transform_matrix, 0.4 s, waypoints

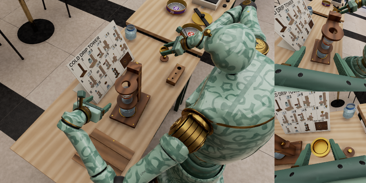R 474 -195 239, 74 27 -61, 34 -94 0, 51. L 458 304 316, 24 -79 -57, -96 -29 0, 80. Base. Camera 16 566 1144, 36 -41 -84, -75 -66 0
right matrix: 0.573 0.342 0.745 0.474 0.208 -0.940 0.272 -0.195 0.793 -0.001 -0.609 0.239; gripper: 0.051
left matrix: 0.165 -0.958 0.237 0.458 -0.542 -0.288 -0.789 0.304 0.824 0.002 -0.566 0.316; gripper: 0.080
base: 0.000 0.000 0.000

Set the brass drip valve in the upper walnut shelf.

right matrix: 0.556 0.381 0.739 0.488 0.230 -0.924 0.304 -0.086 0.799 0.001 -0.601 0.342; gripper: 0.037
left matrix: 0.164 -0.958 0.237 0.458 -0.541 -0.288 -0.790 0.305 0.825 0.002 -0.566 0.316
